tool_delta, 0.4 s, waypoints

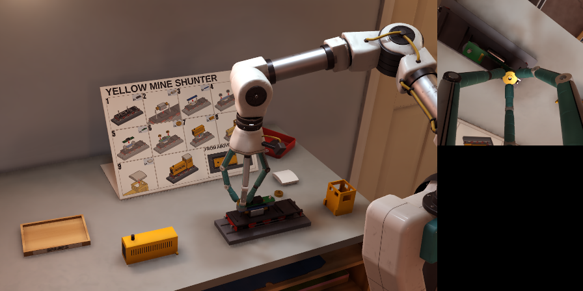R 101 784 1152, 0 100 0, -88 0 -48, 19, tips 0 -16 199, 12 9 199, -16 7 199. Camera 878, 3 48 88, 100 -5 0

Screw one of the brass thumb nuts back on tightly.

R499501493500500500485t500505498i494498498m508496498
